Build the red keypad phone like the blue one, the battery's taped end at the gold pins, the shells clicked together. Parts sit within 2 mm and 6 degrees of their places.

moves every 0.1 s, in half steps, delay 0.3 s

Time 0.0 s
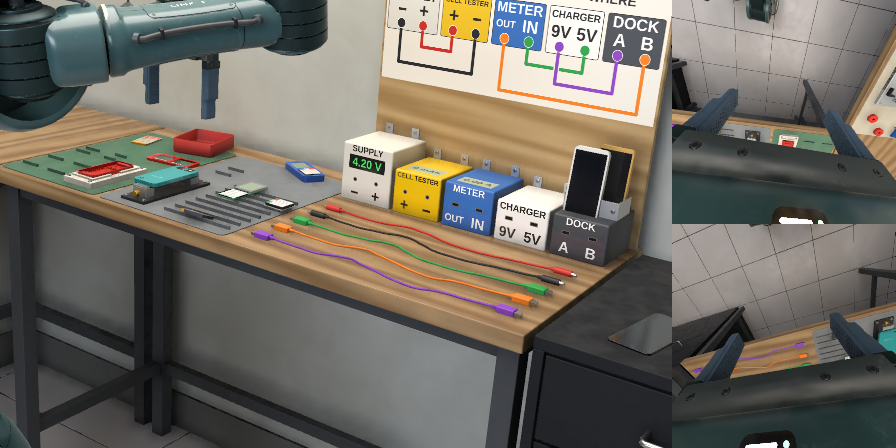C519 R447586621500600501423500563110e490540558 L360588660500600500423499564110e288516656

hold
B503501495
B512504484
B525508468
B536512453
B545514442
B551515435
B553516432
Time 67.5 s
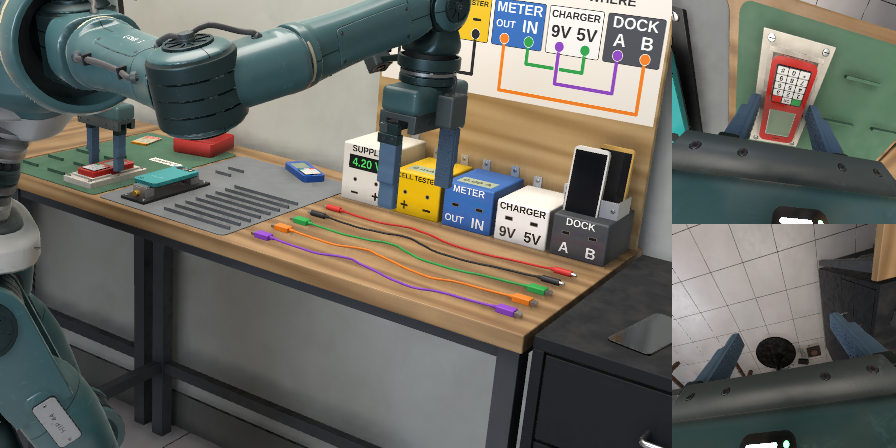C519 R530586531500600500559500580110e471549487 L396643736499600500418500558058e335548719

L501430472e465494474
L500424467
L500430467
L498442471
L500458480
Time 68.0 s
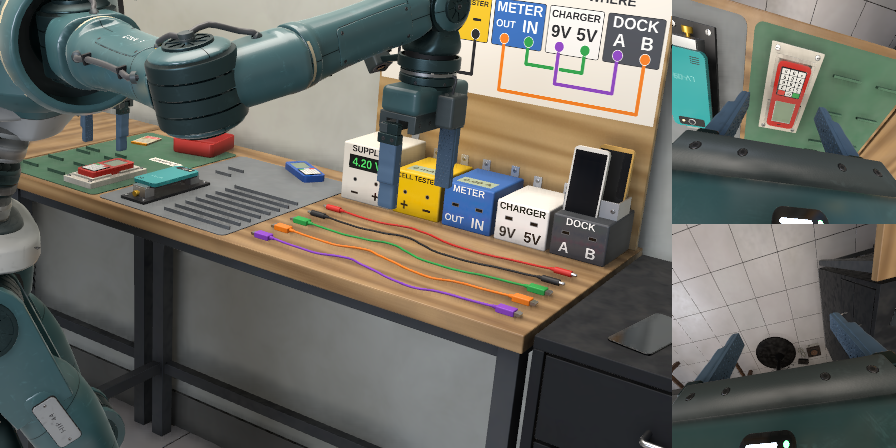C519 R530586532500600500559500580110e471549487 L396630732500600500418500558088e329546714

L500472487
L500486493
hold
hold
hold
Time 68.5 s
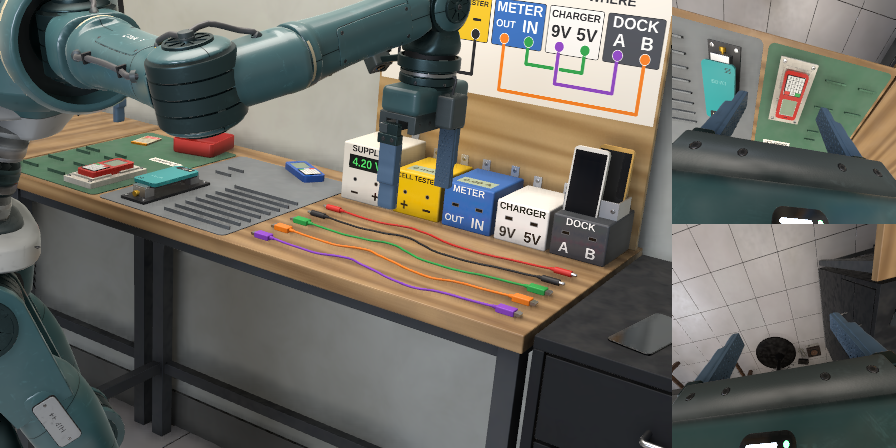C519 R530586531500600500559500580110e471549487 L396615725500600500418500558088e324545710

hold
hold
hold
hold
hold
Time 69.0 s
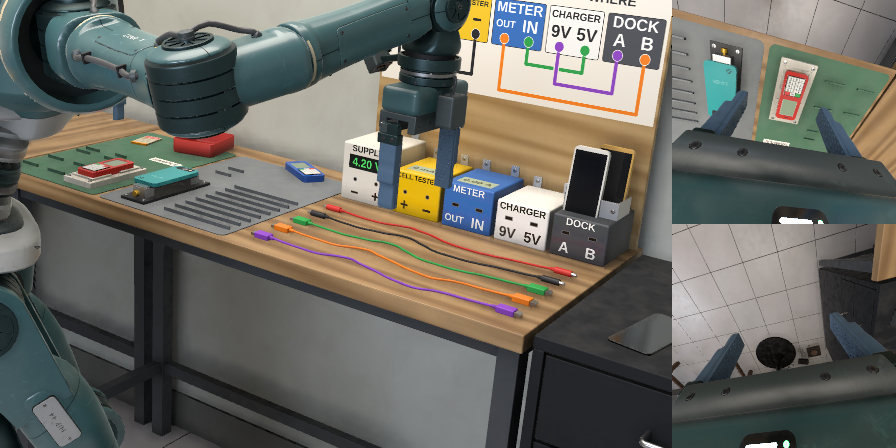C519 R530586531500600500559500580110e471549487 L395615725500600499418500558088e324545709

hold
hold
hold
hold
hold
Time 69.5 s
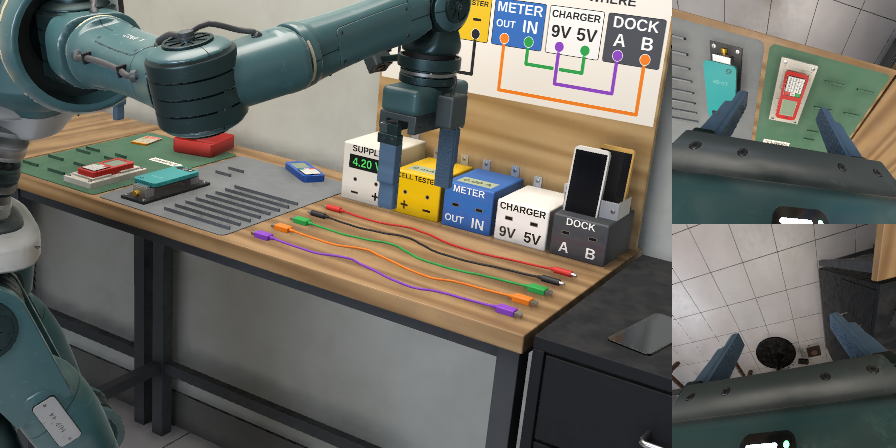C519 R530586531500600500559500580110e471549487 L395615725500600499418500558088e324545709

done
